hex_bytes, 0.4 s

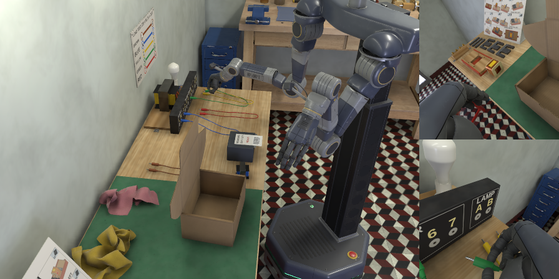R -14 1047 1929, -41 91 -12, -27 0 96, 1, tips 17 34 106, 18 57 108, 7 44 67, -10 40 60, -21 40 54. L 234 783 1043, -19 98 11, 50 0 86, 96, tips 15 12 123, 21 -106 124, 4 -106 125, -13 -107 122, -28 -104 102. Base. Camera 1089, -1 57 82, 100 1 0

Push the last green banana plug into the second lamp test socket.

7FFAFF76E692800B16FFA80080080080080080080080D7FA8008008007FA80E7F4800800800800800800000800800800800800800800800800800800800800800800800800800
